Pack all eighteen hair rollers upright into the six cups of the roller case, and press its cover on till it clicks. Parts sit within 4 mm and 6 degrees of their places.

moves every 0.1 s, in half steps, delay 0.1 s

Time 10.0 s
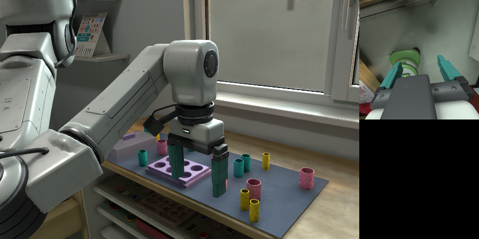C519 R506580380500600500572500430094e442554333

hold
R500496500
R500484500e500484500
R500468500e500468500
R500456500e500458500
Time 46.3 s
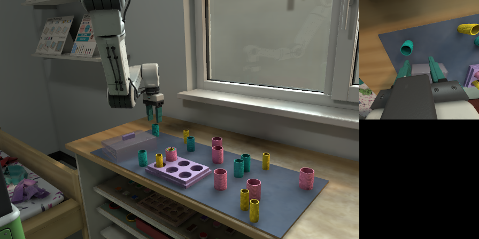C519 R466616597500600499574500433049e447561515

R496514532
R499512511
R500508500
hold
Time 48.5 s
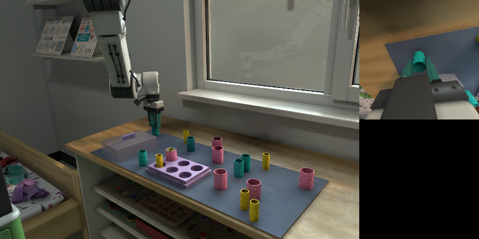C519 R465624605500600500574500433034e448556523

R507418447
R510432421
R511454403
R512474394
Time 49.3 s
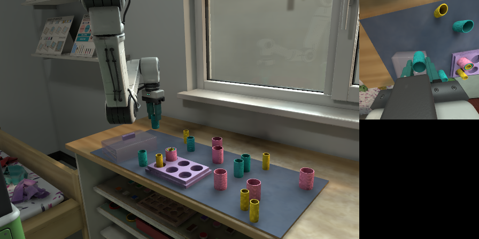C519 R469606569500600501574500433034e449571493

R513502388
R513502388
R512500390
R514500391
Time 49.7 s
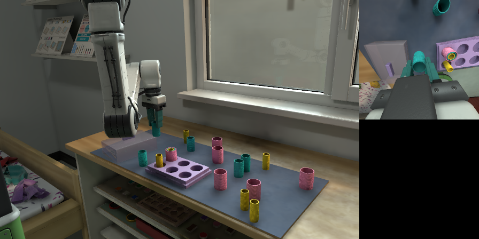C519 R472606545500600500574500433034e453574470

R514500391
R512500390e518476384
R512502394
R510506414
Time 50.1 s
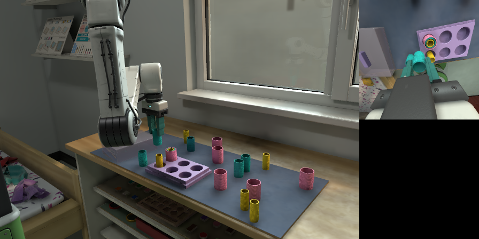C519 R474606522500600500574500433034e456571446

R508512438
R504514465
R501514489
R500508500
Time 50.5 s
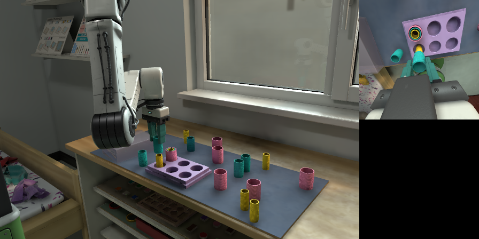C519 R476609511500600500574500433034e457566430

hold
hold
R500510500
R500524500
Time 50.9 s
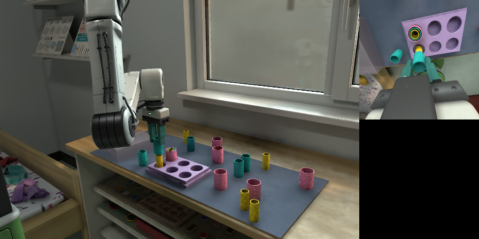C519 R476610511500600500574500433034e457566430

R501538498
R501546498
R500550500
R500548500e506498494
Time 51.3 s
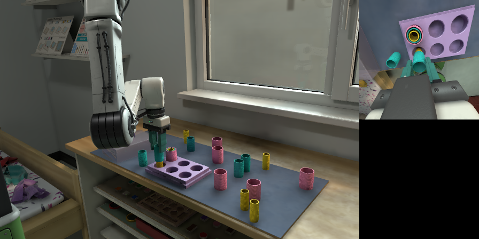C519 R476620511500600500574500433034e456565429

R500540500
R500530500
R499518502
R500508500500500500510
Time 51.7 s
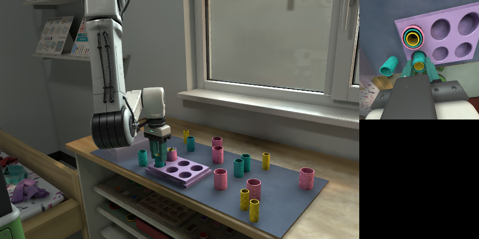C519 R476627511500600500574500433034e457565428

R500502500500500500509
hold
hold
hold
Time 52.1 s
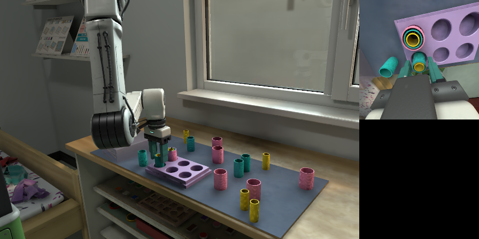C519 R476627511500600500574500433044e457565429

hold
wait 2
R500470500
R505442503
R532442520
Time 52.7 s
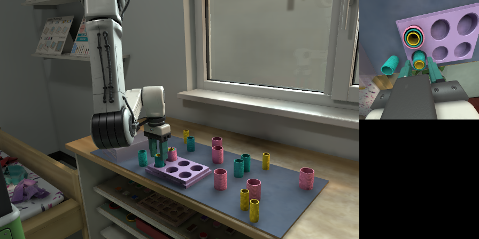C519 R476621511500600500574500433043e457565429

R561458539500502500515
R577478551
R584492554500500500500e509528590
R586498555
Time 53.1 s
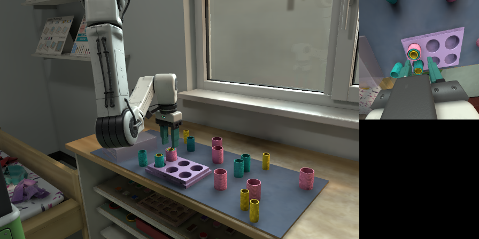C519 R489616519500600500573500432043e457570440

R586498555
R586500555
R586500555
R586500555
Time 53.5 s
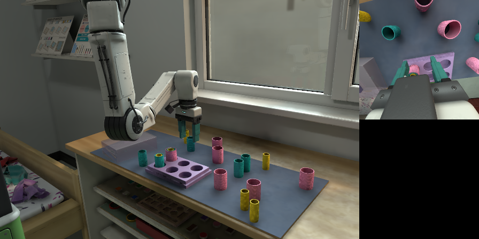C519 R507616531499600500574501432058e457574463

R586500555
R589500555
R585500553
R569504544
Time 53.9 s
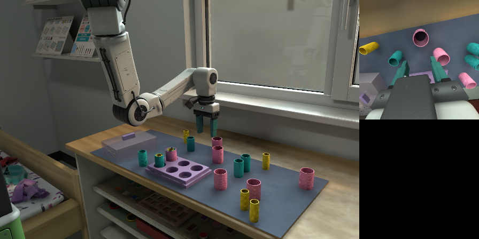C519 R526616543499600500574501432058e458571492

R553510532
R530514517
R510512506
R501508498
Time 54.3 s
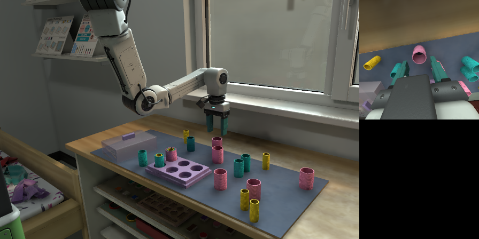C519 R535618549499600500574501432058e463566506

hold
hold
hold
R500526500
R500550500500500500484
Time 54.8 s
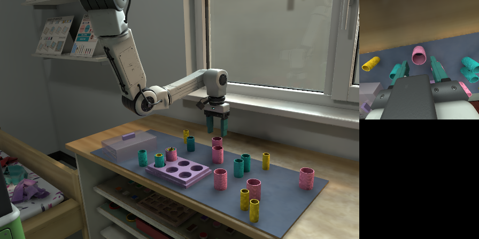C519 R535619549500600500574500432058e463566505

R499550497
R500534500
R500518500
hold
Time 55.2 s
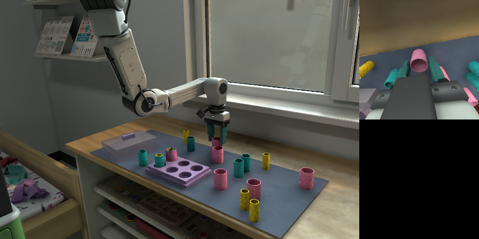C519 R535628549500600500574500432046e464566504

R500502500500500500495
hold
hold
hold
R498470499
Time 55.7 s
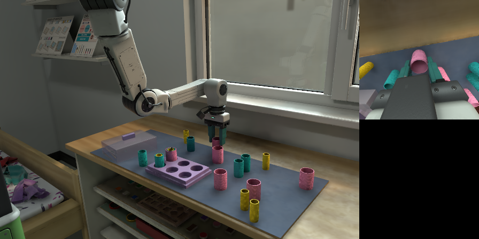C519 R535629549500600500574500432043e464566504

R493438496
R477418484
R457418471e471514470
R436434459
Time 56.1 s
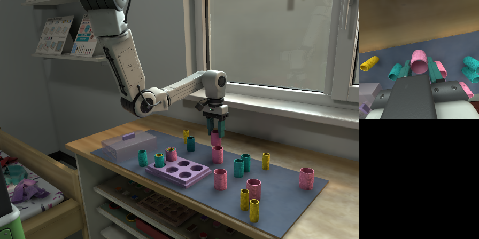C519 R533618548500600500574500432043e462567502

R420454450
R413474442
R410486440
R408494439
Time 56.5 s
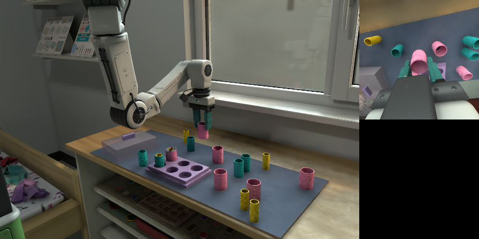C519 R517607538501600500574500432043e456573484

R405498440
R405500440
R405502440
R407502441
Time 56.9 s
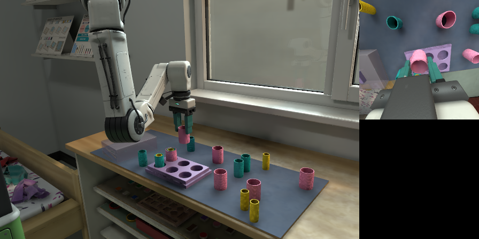C519 R498606525501600500574499432043e459573454

R409502442
R425508450e504470420
R446512462
R471514482
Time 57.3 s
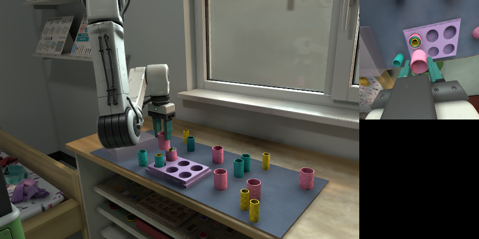C519 R479607513501600500574500432043e459567433

R490514494
R498510499
hold
hold
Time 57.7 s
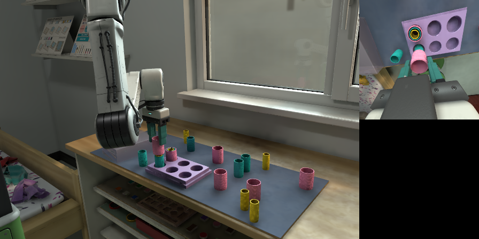C519 R476610511500600500574500432043e459565429

R500510500
R500522500
R501536498
R500546500
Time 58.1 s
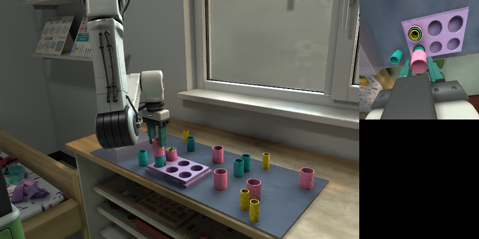C519 R476612511500600500574500432043e459565429

R500550500
R500550500
R498540499e506498494
R498530499
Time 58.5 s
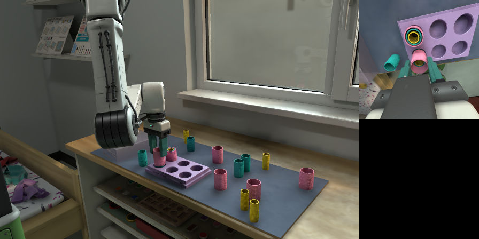C519 R476623511500600500574500432043e459565428

R500518500
R500508500500500500510
R500502500500500500509
hold
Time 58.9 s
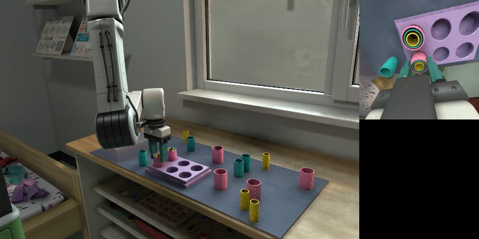C519 R476627511500600500574500432043e459564428

hold
hold
hold
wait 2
R500470500
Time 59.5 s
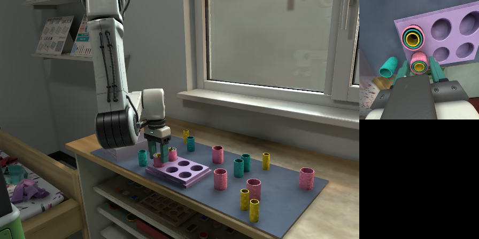C519 R476627511500600500574500432052e459565428

R502442508
R516440537
R530458570500500500488
R537478590
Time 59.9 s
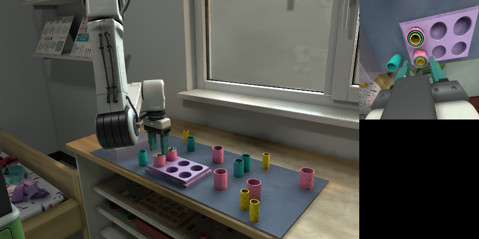C519 R477618514500600500574500432052e459566432

R537492597
R539498598
R539498598
R537498597
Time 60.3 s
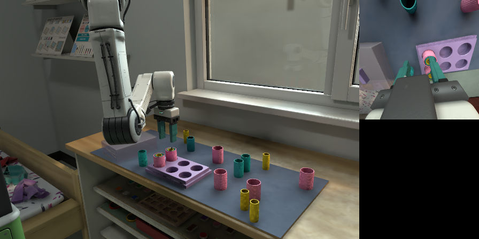C519 R485615534499600500574500432046e457573456

R540500596
R540500596
R540500596
R539500598
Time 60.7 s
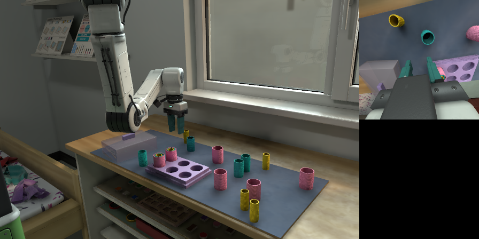C519 R493615555499600500574500432040e453573483

R539500593e498466609
R532506578
R523512557
R514514528
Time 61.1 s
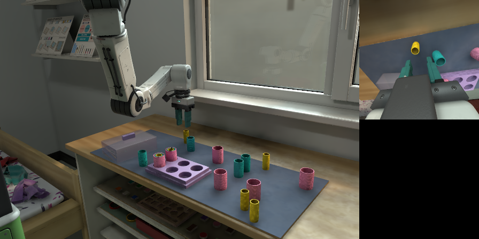C519 R501616574499600500574501432040e453566506

R505512507
R500508500
R501504498501500498500
hold
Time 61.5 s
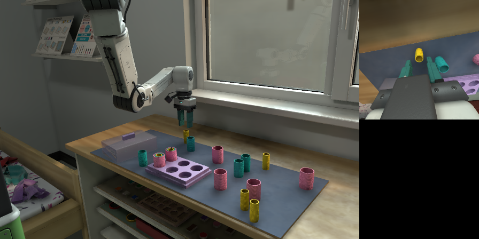C519 R502618578500600500574500432040e454565510

hold
R500526500
R500550500500500500484
R500550500
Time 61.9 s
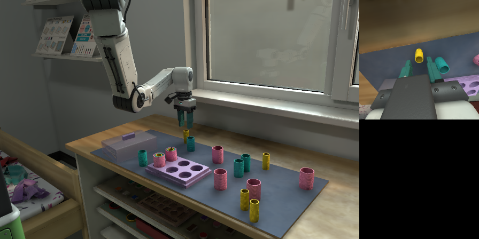C519 R503621578500600500574500433040e454565509

R500534500
R500518500
hold
hold
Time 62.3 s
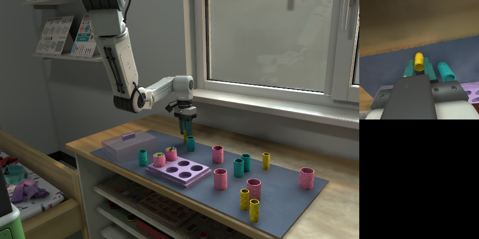C519 R503629578500600500574500432025e455565509

R498502499500500500495
hold
hold
hold
R499472497
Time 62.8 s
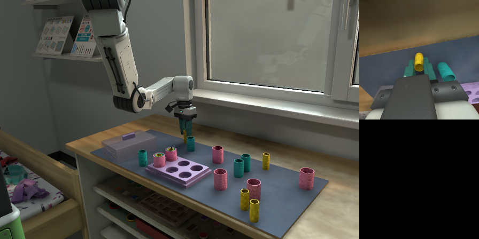C519 R503629578500600500574500432024e455565509

R499440493
R498420476
R497420452
R495434428
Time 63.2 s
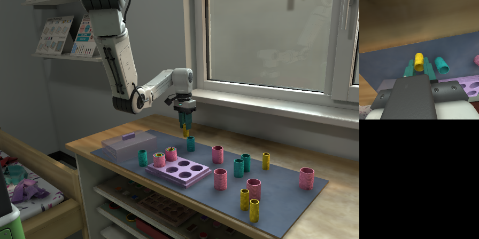C519 R502618576500600501574500432024e454566507

R495452412
R493472402
R494484398
R493494395
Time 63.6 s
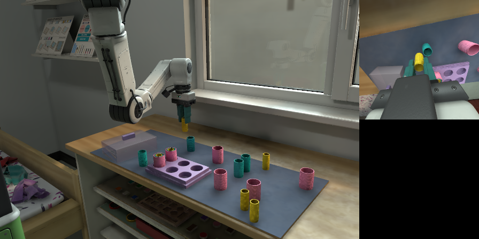C519 R501607559501600501574500432024e453571492

R493498395
R493500395
R493500395
R495500396e513490379
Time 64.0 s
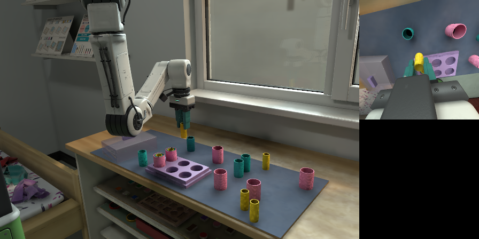C519 R500606536501600500574500432024e456574469

R494502400
R494508416
R495512440
R497514469
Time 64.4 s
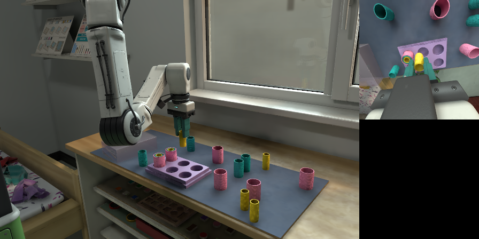C519 R499607516500600500574500433024e457571445

R499512490
R500508500
hold
hold
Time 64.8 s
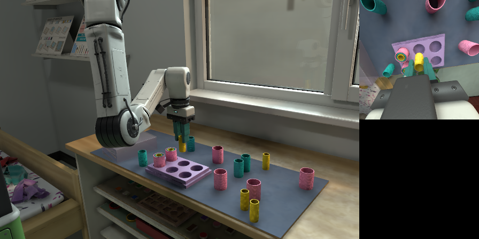C519 R498610512500600500574500432024e457570440

hold
R501534498
R503568499
R502576501
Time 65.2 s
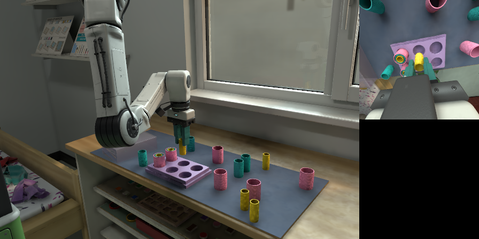C519 R498615512500600500574500432024e457569440

R500564500
R498542499
R500522500500500500510
hold
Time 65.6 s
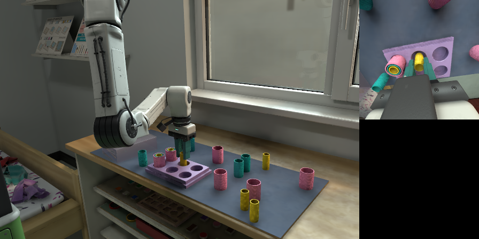C519 R498627512500600500574500432024e456569438

R500502500
hold
hold
hold
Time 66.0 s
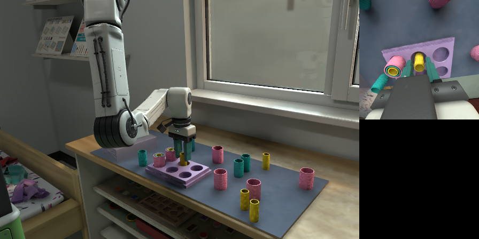C519 R498627512500600500574500432034e456569438

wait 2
R500472500e507498495
R496446502
R474442509
R450454515500500500514
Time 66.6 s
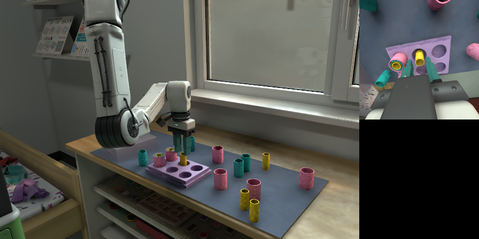C519 R498620512500600500574500432034e457569438

R430474522
R417492529
R412500530
R410500529
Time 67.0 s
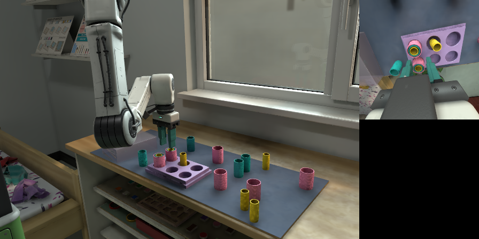C519 R482615517500600500574500432041e456569438

R410500529
R413502529e504504514
R427506523
R447512516
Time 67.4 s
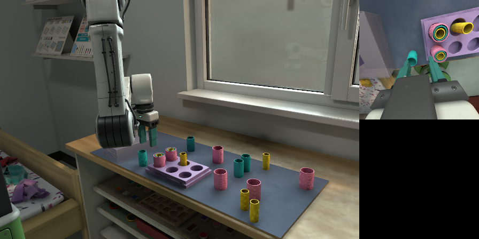C519 R462616524500600500574499432048e456570441

R473514508
R491512504
R499508502
hold
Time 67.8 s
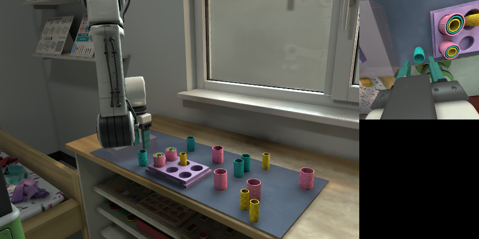C519 R458618525500600500574500432048e456570442

hold
hold
R501526498
R501550498500500500484
R500550500
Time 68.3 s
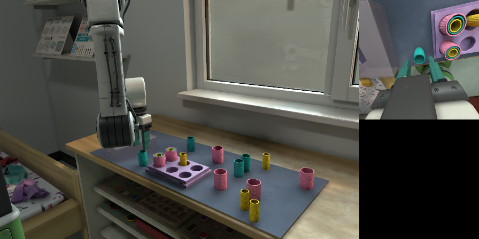C519 R458621525500600500574500432048e455570441

R500534500
R500518500
hold
hold
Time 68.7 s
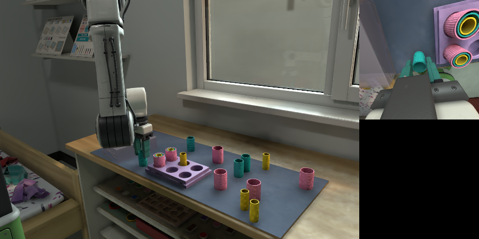C519 R458629525500600500574500432034e455570441

R500500500502500501496
hold
R500500500500500500500
hold
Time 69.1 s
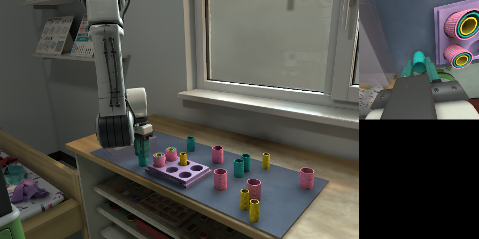C519 R458629525500600500574500432033e455570441

hold
R501472498
R506440497
R523422492
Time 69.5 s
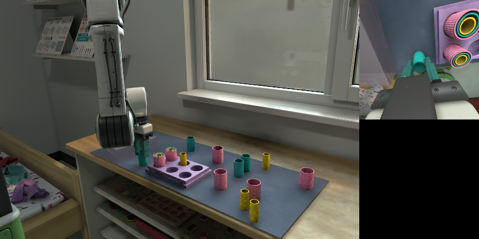C519 R458627525500600500574500432033e455570441

R542422487
R562436480e506500497
R578452473
R588470470
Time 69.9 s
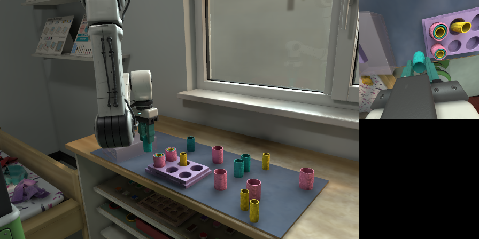C519 R467611522500600500574500432033e455570440

R593482470
R596492469
R591498469
R575506473e507500504
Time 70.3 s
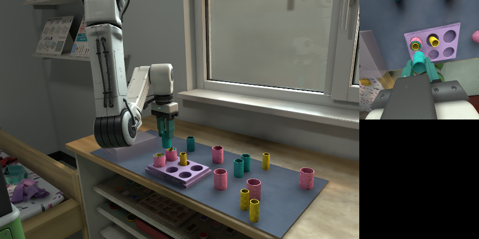C519 R486606516499600500574501433033e455570440

R554512482e509500500
R530514492
R510512499
R500506500
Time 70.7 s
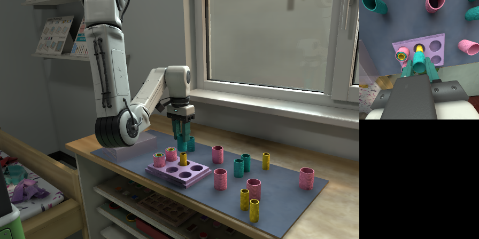C519 R498609512500600500574500433033e457570441

hold
hold
hold
R500510500
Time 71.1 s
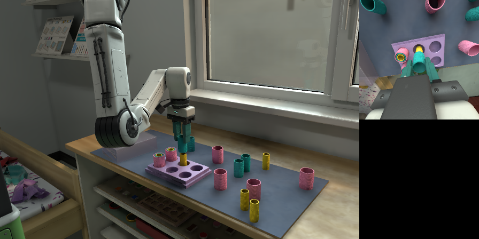C519 R498610512500600500574500432033e456570440

R501524498
R501538498
R500546500
R499550502
